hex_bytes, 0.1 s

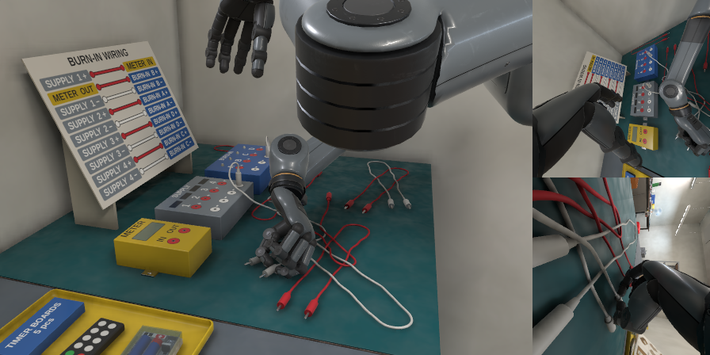R 7 416 675, -56 69 -46, 62 -1 -78, 1, tips 17 31 108, 25 54 109, 6 44 75, -13 40 67. L -34 91 724, -16 98 -14, 38 -7 -92, 96, tips 17 13 122, 29 -106 123, 6 -107 125, -18 -107 121. Base. Camera 424, 0 35 94, 100 0 0

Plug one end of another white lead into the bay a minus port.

800800800800800800FF08068487DA7F97C27DA8008007F38008007F3800800800800800800000800800800800800800800800800800800800800800800
